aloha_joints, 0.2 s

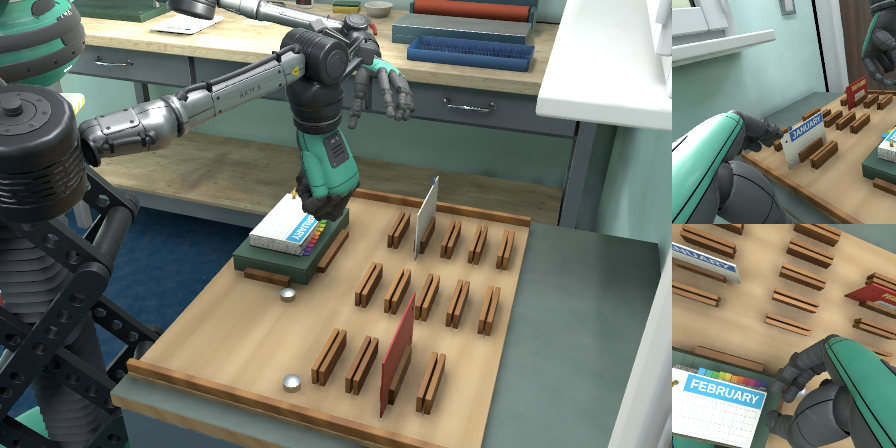R joints 63 53 -63 101 77 -90 85, 454 -181 148, -42 49 -76, 61 -47 -64, 14, tips 15 32 125, 24 62 126, 6 61 125, -10 40 66, -22 39 59. L joints 62 39 -67 57 141 -60 -64, 573 128 137, -14 -61 -78, -55 71 -45, 96, tips 15 12 123, 21 -106 124, 4 -106 125, -13 -107 122, -28 -104 102. Torso joints 324. Base. Camera 446 -974 580, 5 86 -52, 100 -6 0
[1.080, 0.678, -1.174, 0.990, 2.467, -1.041, -1.109, 1.00, 0.015, 0.012, 0.123, 0.021, -0.106, 0.124, 0.004, -0.106, 0.125, -0.013, -0.107, 0.122, -0.028, -0.104, 0.102, 1.102, 0.926, -1.101, 1.757, 1.337, -1.568, 1.486, 0.15, 0.015, 0.032, 0.125, 0.024, 0.062, 0.126, 0.006, 0.061, 0.125, -0.010, 0.040, 0.066, -0.022, 0.039, 0.059, 0.324, 0.000, 0.000, 0.000]

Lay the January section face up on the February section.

[1.080, 0.680, -1.174, 0.993, 2.467, -1.039, -1.108, 1.00, 0.015, 0.012, 0.123, 0.021, -0.106, 0.124, 0.004, -0.106, 0.125, -0.013, -0.107, 0.122, -0.028, -0.104, 0.102, 1.118, 0.867, -1.133, 1.759, 1.109, -1.453, 1.500, 0.15, 0.015, 0.032, 0.125, 0.024, 0.062, 0.126, 0.006, 0.061, 0.125, -0.010, 0.040, 0.066, -0.021, 0.039, 0.060, 0.324, 0.000, 0.000, 0.000]
